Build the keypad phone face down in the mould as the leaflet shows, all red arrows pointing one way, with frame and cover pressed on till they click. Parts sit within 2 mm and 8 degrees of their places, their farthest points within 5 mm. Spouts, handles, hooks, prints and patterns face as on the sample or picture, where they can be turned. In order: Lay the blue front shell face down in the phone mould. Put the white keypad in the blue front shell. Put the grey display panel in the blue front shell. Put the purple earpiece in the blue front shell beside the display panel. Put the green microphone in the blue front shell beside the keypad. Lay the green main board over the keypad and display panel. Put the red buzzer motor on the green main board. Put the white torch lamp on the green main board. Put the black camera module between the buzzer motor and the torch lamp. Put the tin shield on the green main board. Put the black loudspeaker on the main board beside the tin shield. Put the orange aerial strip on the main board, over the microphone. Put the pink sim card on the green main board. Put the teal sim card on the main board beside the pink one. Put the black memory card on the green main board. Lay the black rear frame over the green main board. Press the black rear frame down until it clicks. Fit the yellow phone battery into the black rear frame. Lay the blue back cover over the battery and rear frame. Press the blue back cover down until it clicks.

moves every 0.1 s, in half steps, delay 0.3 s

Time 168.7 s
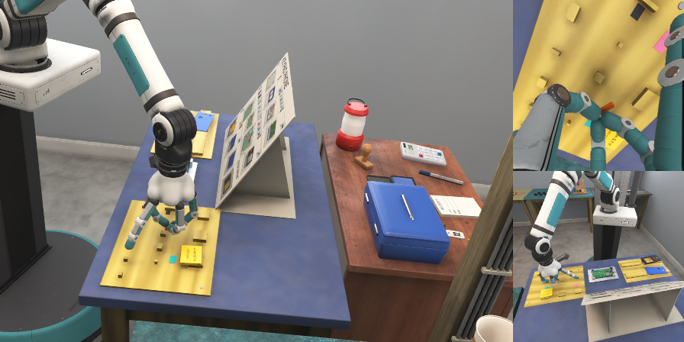C531 R475686492499600499596501472004t500490632i608465634m506508633r493509633l397466636e416561545

R497498552500438500500
R496498550500438500500
R494498551501440502500
R495498553500440500500
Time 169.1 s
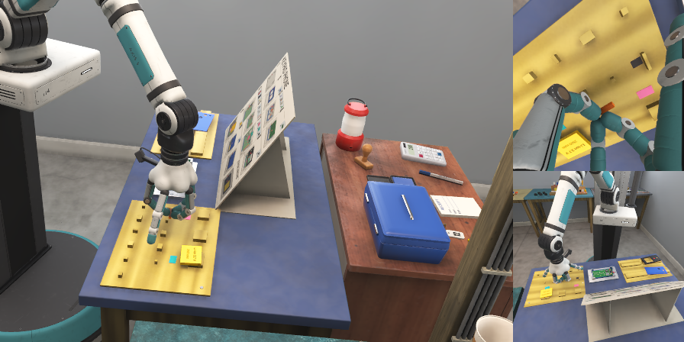C531 R475686503499600499598501518004t500490632i608465634m506508633r493509633l397466636e415556551

R495498554500438500500
R494498555500438500500
R494498557500440500500
R495498559498440501500
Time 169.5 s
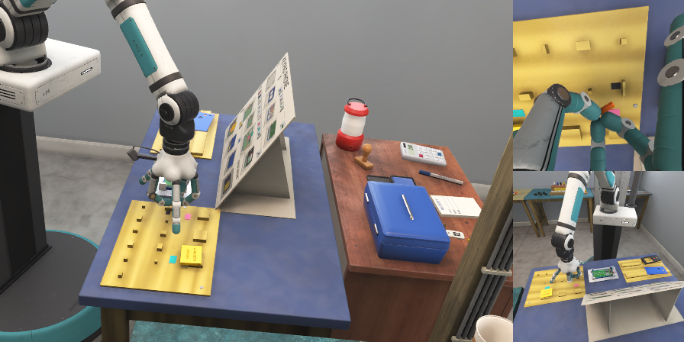C531 R474686514499600498580502560004t500490632i608465634m506508633r493509633l397466636e415552556

R496498561498440501500
R493500566500440500500
R492504568500440500500
R494512568500448500500
